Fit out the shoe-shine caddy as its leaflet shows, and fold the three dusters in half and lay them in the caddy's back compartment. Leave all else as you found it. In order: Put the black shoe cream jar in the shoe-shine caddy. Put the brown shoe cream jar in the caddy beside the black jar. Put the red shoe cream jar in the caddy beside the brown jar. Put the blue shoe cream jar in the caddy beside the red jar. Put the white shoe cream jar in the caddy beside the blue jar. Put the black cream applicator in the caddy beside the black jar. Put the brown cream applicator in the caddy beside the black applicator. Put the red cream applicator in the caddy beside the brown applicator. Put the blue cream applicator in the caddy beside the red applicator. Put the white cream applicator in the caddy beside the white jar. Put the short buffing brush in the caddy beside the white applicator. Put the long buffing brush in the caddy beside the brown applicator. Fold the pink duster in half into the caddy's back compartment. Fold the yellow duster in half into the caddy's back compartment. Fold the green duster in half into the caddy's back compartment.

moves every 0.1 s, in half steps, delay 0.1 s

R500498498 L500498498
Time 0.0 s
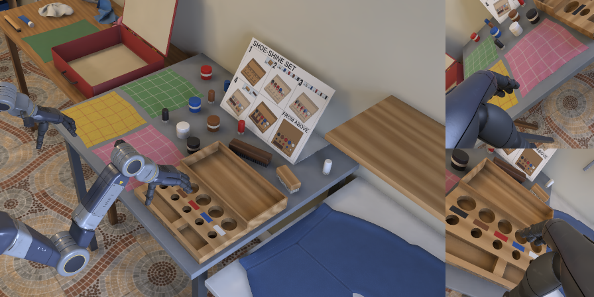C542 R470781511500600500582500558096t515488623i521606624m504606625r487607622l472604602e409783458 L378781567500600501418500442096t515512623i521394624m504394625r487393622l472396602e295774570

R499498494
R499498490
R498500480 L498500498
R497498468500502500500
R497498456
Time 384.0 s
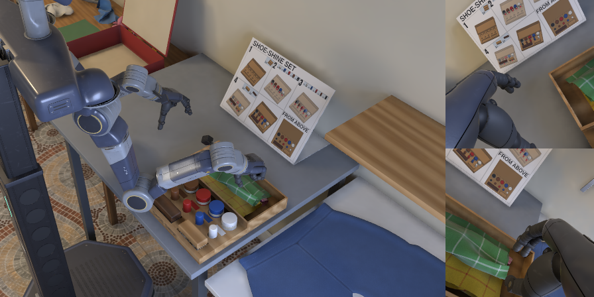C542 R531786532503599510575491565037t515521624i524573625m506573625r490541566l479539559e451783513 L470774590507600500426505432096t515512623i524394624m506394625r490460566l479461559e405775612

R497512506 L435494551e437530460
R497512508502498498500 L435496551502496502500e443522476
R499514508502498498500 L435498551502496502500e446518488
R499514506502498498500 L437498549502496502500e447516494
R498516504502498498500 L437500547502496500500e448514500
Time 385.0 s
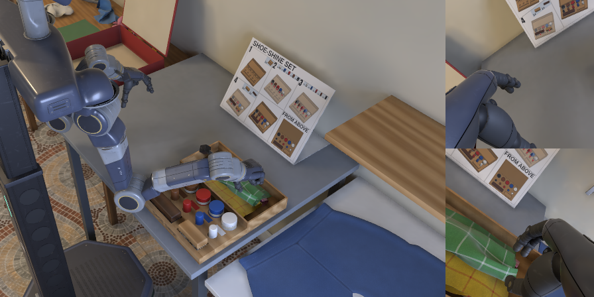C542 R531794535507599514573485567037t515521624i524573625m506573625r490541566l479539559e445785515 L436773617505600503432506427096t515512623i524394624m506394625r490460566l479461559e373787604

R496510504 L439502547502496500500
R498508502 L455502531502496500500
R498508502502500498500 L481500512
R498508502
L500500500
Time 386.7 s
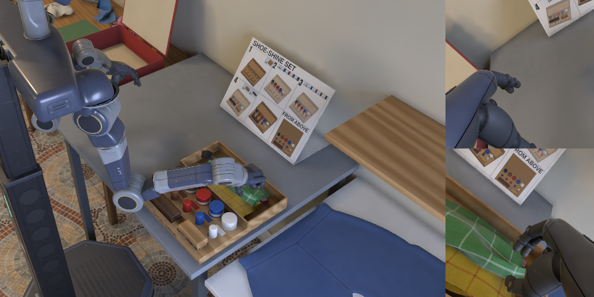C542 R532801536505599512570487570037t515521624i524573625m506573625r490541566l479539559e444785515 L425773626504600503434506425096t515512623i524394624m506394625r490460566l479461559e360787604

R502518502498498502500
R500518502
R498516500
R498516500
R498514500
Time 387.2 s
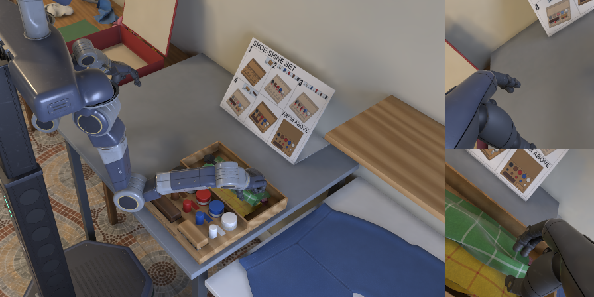C542 R532806537503599511569490571037t515521624i524573625m506573625r490541566l479539559e444785515 L425773626504600503434506425096t515512623i524394624m506394625r490460566l479461559e360787604

R498510500
R498508498
R498506498
hold
R498500500
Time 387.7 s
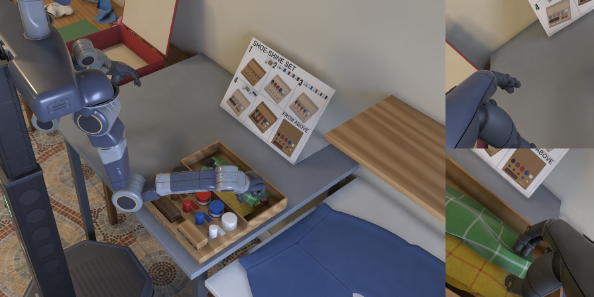C542 R533809537504599511569489571037t515521624i524573625m506573625r490541566l479539559e443785515 L425773626504600503434506425096t515512623i524394624m506394625r490460566l479461559e360787604

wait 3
Rt500505500i500496500m500496500
hold
Rt500505500i500496500m500496500
Rt500504500i500496500m500496500
Rt500503500i500496500m500496500
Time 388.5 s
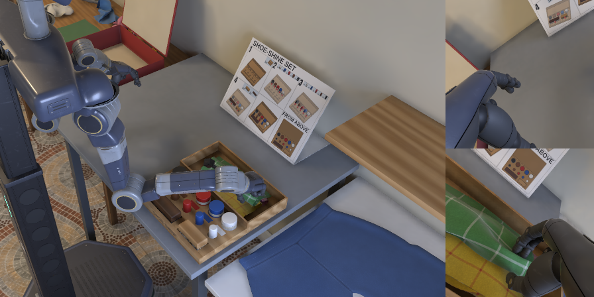C542 R533809537504599511569489571029t515525624i524569625m506569625r490541566l479539559e443785515 L425773626504600503434506425096t515512623i524394624m506394625r490460566l479461559e360787604

Rt500503500i500496500m500496500
Rt500503500i500496500m500496500
Rt500503500i500496500m500496500
Rt500504500i500496500m500496500
Ri500496500m500495500
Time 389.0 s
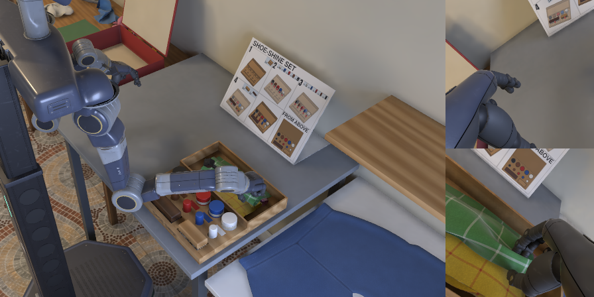C542 R533809537504599511569489571019t515530624i524563625m506563625r490541566l479539559e443785515 L425773626504600503434506425096t515512623i524394624m506394625r490460566l479461559e360787604

Rt500504500i500496500m500495500
Rt499504500i500496500m500495500
Ri500496500m500495500
Rt500504500i500495500m500495500
Rt500504500i500495500m500495500
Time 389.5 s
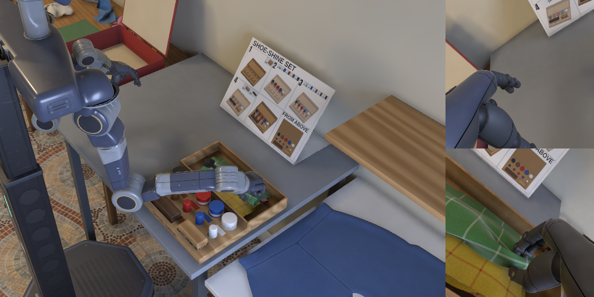C542 R533809537504599511569489571007t515535624i524557625m506556625r490541566l479539559e443785515 L425773626504600503434506425096t515512623i524394624m506394625r490460566l479461559e360787604

Rt500504500i500495500m500495500
Rt500505500i500495500m500495500
Rt500506499i500494499m500494499
Rt500508499i499494498
Rt501508498m499496498
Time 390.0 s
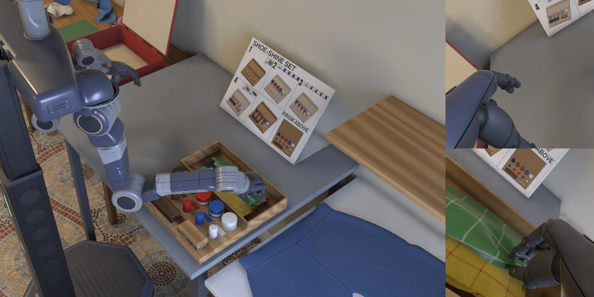C542 R533809537504599511569489571000t515537625i525552626m507550626r490541566l479539559e443785515 L425773626504600503434506425096t515512623i524394624m506394625r490460566l479461559e360787604

Rt501515495i497493498m499493496r500500498l500501498
Rt502521492i497491497m498490494r500500497l500500497
Rt502522491i497490496m498489494
Rt502522492r500500497l501500497
Rt503521492r500500497
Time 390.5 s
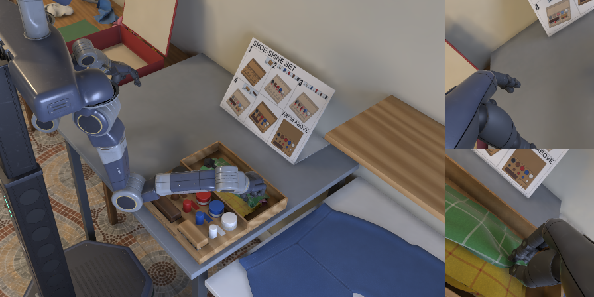C542 R533809537504599511569489571000t514538625i524549625m505550626r490540564l479539557e443785515 L425773626504600503434506425096t515512623i524394624m506394625r490460566l479461559e360787604

Rl501501498
Rr500500497l500500498
Rm503491495l500500498
Rr500501497l500500498
Rl500501498
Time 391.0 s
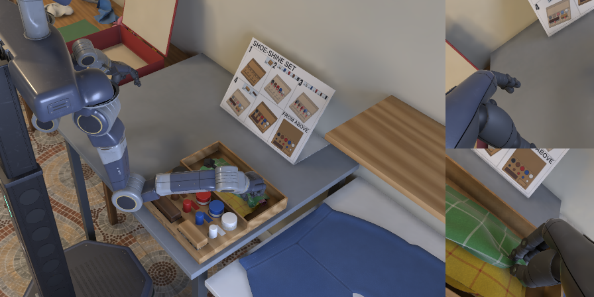C542 R533809537504599511569489571000t514539625i525549625m504549626r490540559l479539553e443785515 L425773626504600503434506425096t515512623i524394624m506394625r490460566l479461559e360787604

Rr500501498
Rl500501499
Rr499501499l500501499
Rr499501499
Rl500501500
Rr500501499
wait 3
R496498498
hold
R496498496500502498500
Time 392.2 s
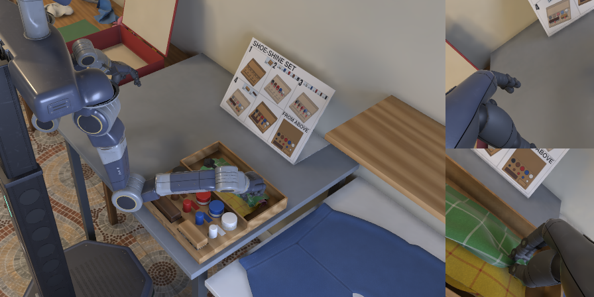C542 R532809537504599511569489571000t516539625i525549625m508549626r490543556l478542551e442785515 L425773626504600503434506425096t515512623i524394624m506394625r490460566l479461559e360787604

R493496495502502498500
R493496495502502498500
R493496495502502498500
R493496493502504498500
R491496493504504498500
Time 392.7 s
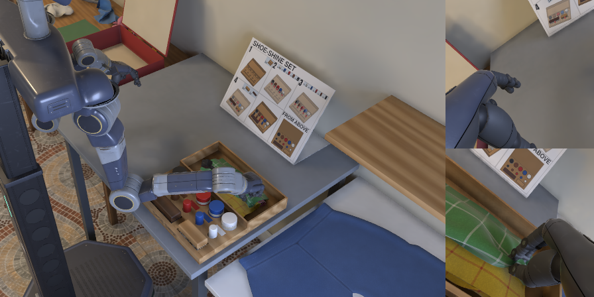C542 R531809536505599512570487570000t516539625i525549625m508549626r490543556l478542551e440786516 L425773626504600503434506425096t515512623i524394624m506394625r490460566l479461559e360787604

R491498495504502498500
R491498495502502498500
R493498493502502498500
R493500493502502498500
R491500493502504498500
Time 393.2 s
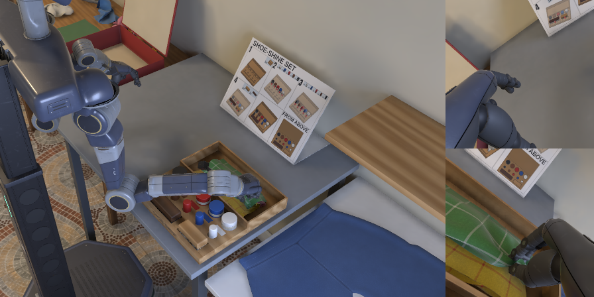C542 R530808534508599515572484568000t516539625i525549625m508549626r490543556l478542551e438786516 L425773626504600503434506425096t515512623i524394624m506394625r490460566l479461559e360787604

R491500493502504496500
R493500495
R493500495502502498500
R493498495504504498500
R493500495
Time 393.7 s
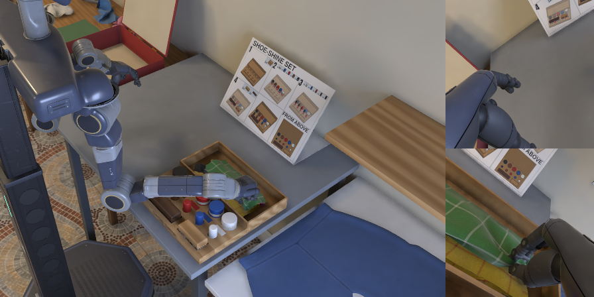C542 R529809533511598516573482565000t516539625i525549625m508549626r490543556l478542551e434787517 L425773626504600503434506425096t515512623i524394624m506394625r490460566l479461559e360787604

R494500497
R494500497
R496498498500502498500
hold
R498498500500500500500
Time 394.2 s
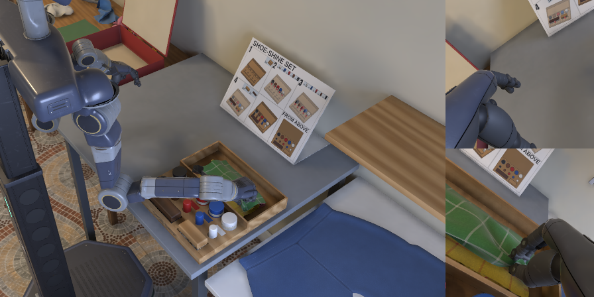C542 R528809532512598517574480564000t516539625i525549625m508549626r490543556l478542551e432787517 L425773626504600503434506425096t515512623i524394624m506394625r490460566l479461559e360787604

hold
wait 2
Ri496492497
Rt500513495i497497499m498497497r500499502l500499501
Rt499498498i500508500m499508498r500499504l500499503
Rt499489499i501516500m500517500r500497507l501498506
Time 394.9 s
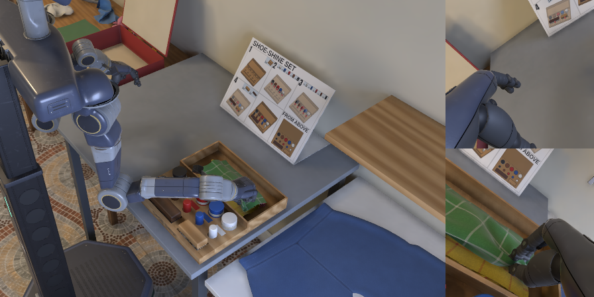C542 R528809532512598517574480564000t516539625i524550626m508550626r490543556l478542551e432787517 L425773626504600503434506425096t515512623i524394624m506394625r490460566l479461559e360787604

Rt499486500i500516500m499517500r500498507
Ri499513500r500499505
Ri499505500m499504500r500500502l500500502
Rt500499500r500500502l500500502
hold
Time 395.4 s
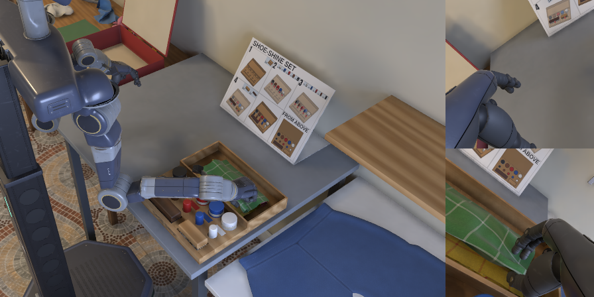C542 R528809532512598517574480564027t515526624i524568626m506568625r490540565l479540557e432787517 L425773626504600503434506425096t515512623i524394624m506394625r490460566l479461559e360787604

Ri500499500
Rl500500501
hold
R498496500
R498494500
R498492500
R500490500
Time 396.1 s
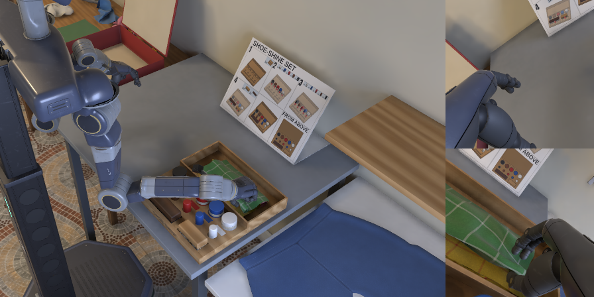C542 R528808532512598517574480564026t515526624i524567626m506568625r490540566l478539560e433787517 L425773626504600503434506425096t515512623i524394624m506394625r490460566l479461559e360787604

R500486500498500502500
R500484500
R500482502
R500480500498500502500
R498476500
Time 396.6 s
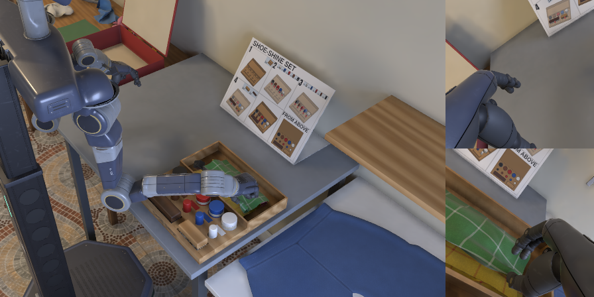C542 R528805532511598516575481564026t515526624i524567626m506568625r490540566l478539560e435786517 L425773626504600503434506425096t515512623i524394624m506394625r490460566l479461559e360787604

R498474498498500502500
R500472496498500502500
R500470496498500502500
R499468494498502504500
R499468494496502504500
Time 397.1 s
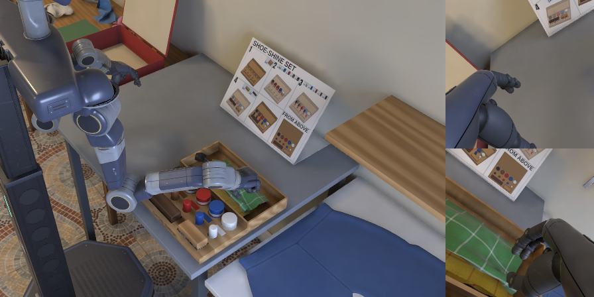C542 R528798531509599514575484564026t515526624i524567626m506568625r490540566l478539560e439786516 L425773626504600503434506425096t515512623i524394624m506394625r490460566l479461559e360787604

R497468494
R497468494498500502500
R497468492496500504500
R497470492
R497472492498500502500
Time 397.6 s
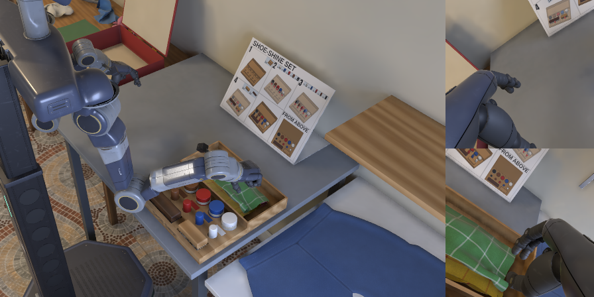C542 R528789529505599511576489564026t515526624i524567626m506568625r490540566l478539560e445784514 L425773626504600503434506425096t515512623i524394624m506394625r490460566l479461559e360787604

R497472494498502502500
R497474494498502502500
R498478496498500502500
R498482496
R500484496498500502500
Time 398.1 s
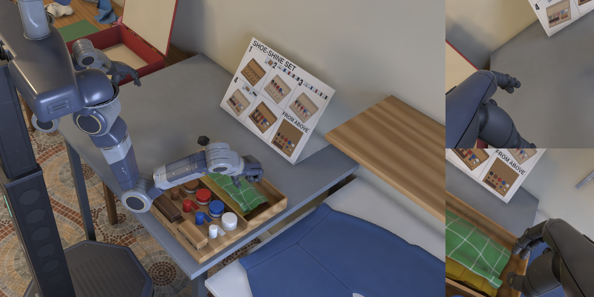C542 R528783528503600509577491564026t515526624i524567626m506568625r490540566l478539560e450783513 L425773626504600503434506425096t515512623i524394624m506394625r490460566l479461559e360787604

R498486496
R498488498
R498490498
hold
R498496500
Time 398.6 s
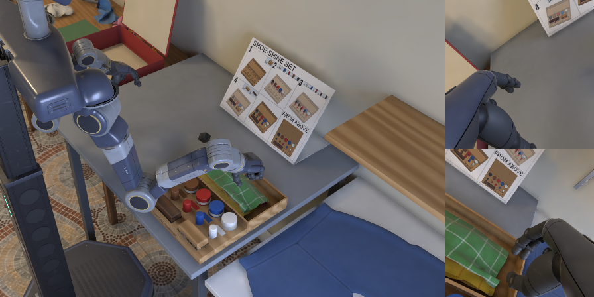C542 R528780527502600509577493564026t515526624i524567626m506568625r490540566l478539560e453782513 L425773626504600503434506425096t515512623i524394624m506394625r490460566l479461559e360787604

hold
hold
hold
R496498498t500492500i500509500m500508500
R496496498t500483500i500517500m500516500
R496492496t500476500i500524500m500523500
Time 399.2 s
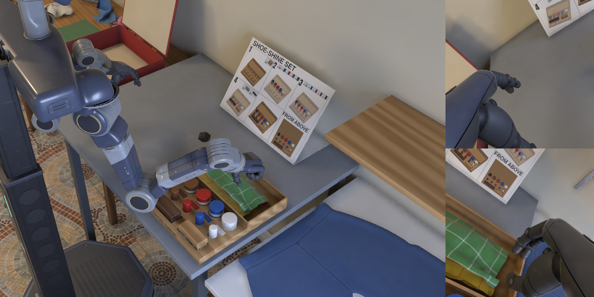C542 R528780527502600509577493564035t515522624i524572626m506572625r490540566l478539560e454782512 L425773626504600503434506425096t515512623i524394624m506394625r490460566l479461559e360787604

R498490496t500473500i500526500m500526500
R497488494498500500500t501480499i500523498m500523499
R495486494t500486498i500513498m500515499
R493486495
R495486492t500496499m500502500
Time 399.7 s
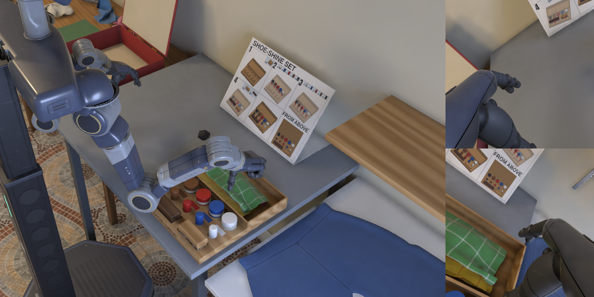C542 R528777526502600508577493564096t515492624i524604625m506604625r490540566l478539560e455781512 L425773626504600503434506425096t515512623i524394624m506394625r490460566l479461559e360787604

R495484492
R495484492
R495484492e505496489
R495486494
R493486495
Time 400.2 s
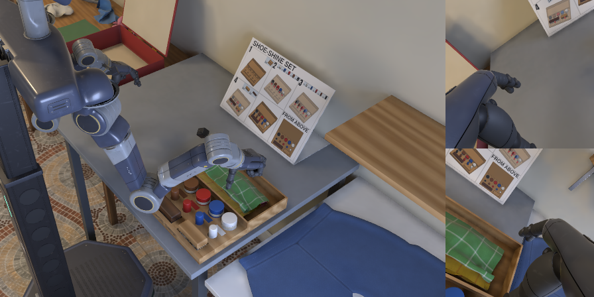C542 R527773524502600508577493564096t515488623i524606624m506606625r490540566l478539560e457780510 L425773626504600503434506425096t515512623i524394624m506394625r490460566l479461559e360787604

R493486493500500498500
R495484492
R495484494
R495486494498500500500
R495486494
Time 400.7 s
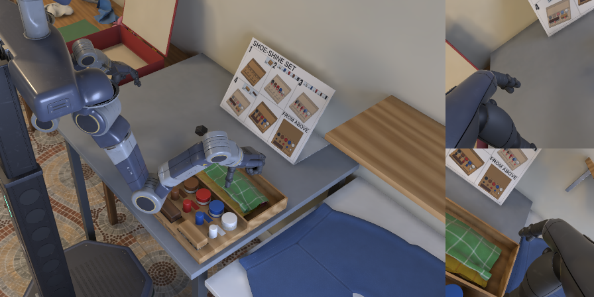C542 R526770522503600508577493564096t515488623i524606624m506606625r490540566l478539560e459779509 L425773626504600503434506425096t515512623i524394624m506394625r490460566l479461559e360786604

R495488494
R496490496
R496492496
hold
hold
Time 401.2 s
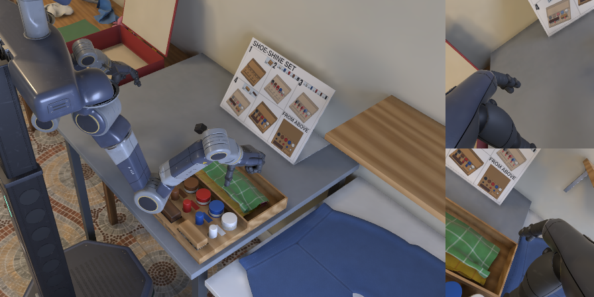C542 R526767521503600507577493564096t515488623i524606624m506606625r490540566l478539560e461778508 L425773626504600503434506425096t515512623i524394624m506394625r490460566l479461559e360786604

R498498500
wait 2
B499500500
B493498500
B481496500
B468493500
B457490500
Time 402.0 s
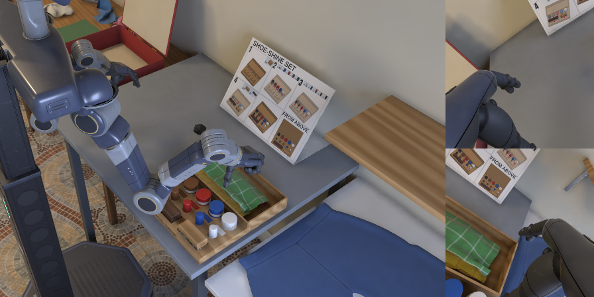C542 R524768519502600506577494564096t515488623i524606624m506606625r490540566l478539560e459778505 L424774624504600503434505425096t515512623i524394624m506394625r490460566l479461559e357786601

B448488500
B442487499
B440487499
B441487500
B446488500
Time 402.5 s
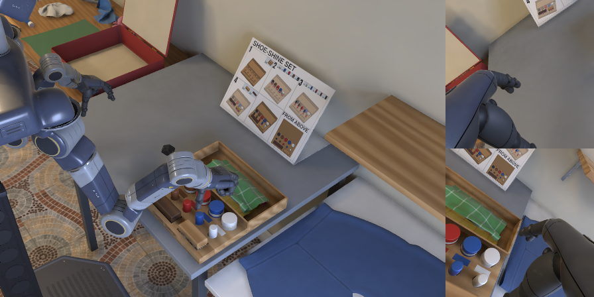C542 R504767496503600507577493563096t515488623i524606624m506606625r490540566l478539560e439778484 L403773601505600504433506426096t515512623i524394624m506394625r490460566l479461559e338786580

B453489500
B463491500
B475494500
B489498500
hold
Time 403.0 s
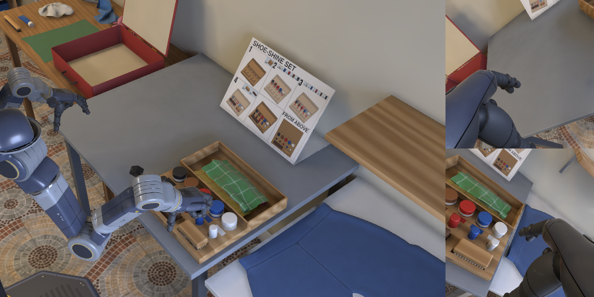C542 R487767478503600507577493563096t515488623i524606624m506606625r490540566l478539560e423778466 L387773583505600504434506425096t515512623i524394624m506394625r490460566l479461559e322786562

hold
hold
hold
hold
hold
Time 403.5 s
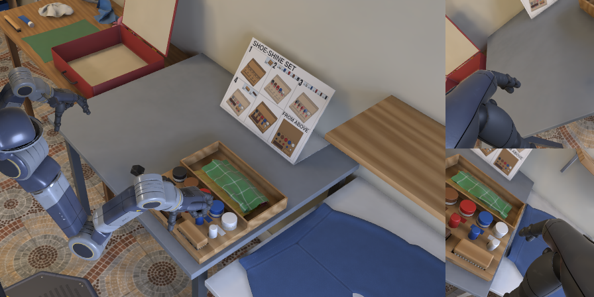C542 R488767479503600507577494564096t515488623i524606624m506606625r490540566l478539560e423778466 L388774584504600503434505425096t515512623i524394624m506394625r490460566l479461559e322786562

hold
hold
hold
hold
hold
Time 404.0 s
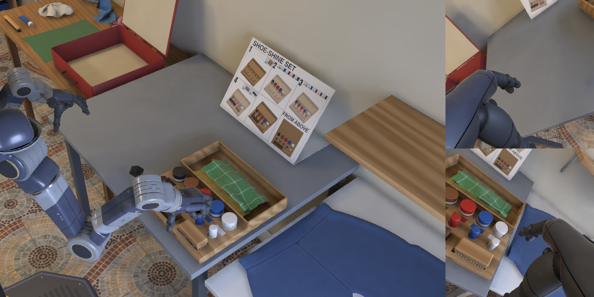C542 R488767478503600507577494563096t515488623i524606624m506606625r490540566l478539560e423778466 L387773584504600503434505425096t515512623i524394624m506394625r490460566l479461559e322786562

hold
hold
hold
hold
hold
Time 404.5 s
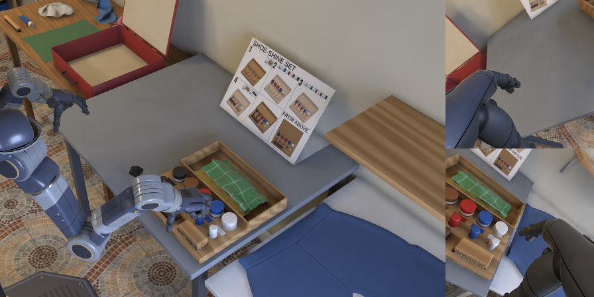C542 R488767478503600507577493563096t515488623i524606624m506606625r490540566l478539560e423778466 L387773584504600503434506425096t515512623i524394624m506394625r490460566l479461559e322786562

hold
hold
hold
hold
